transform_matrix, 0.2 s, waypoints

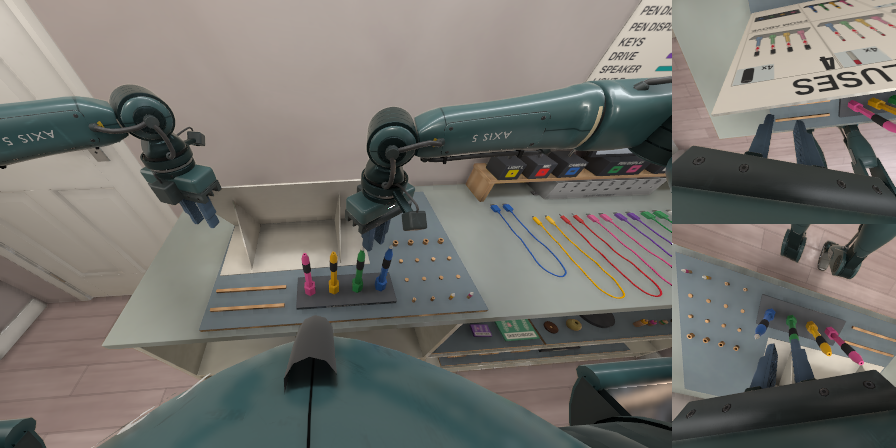R 391 -102 218, 0 -1 -100, -49 87 -1, 20. L 463 239 232, 1 1 -100, -36 -93 -1, 28. Base. Head -4 46. Camera 110 -5 557, 70 -5 -71, -8 -100 0
right matrix: -0.869 -0.495 0.005 0.391 -0.495 0.869 -0.012 -0.102 0.002 -0.013 -1.000 0.218; gripper: 0.020
left matrix: 0.933 -0.359 0.008 0.463 -0.359 -0.933 0.006 0.239 0.005 -0.009 -1.000 0.232; gripper: 0.028
base: 0.000 0.000 0.000
head: -0.077 0.795

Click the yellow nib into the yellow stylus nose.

right matrix: -0.869 -0.495 0.003 0.382 -0.495 0.869 -0.011 -0.150 0.003 -0.011 -1.000 0.222
left matrix: 0.933 -0.359 0.008 0.462 -0.359 -0.933 0.007 0.239 0.005 -0.010 -1.000 0.233
head: -0.075 0.795
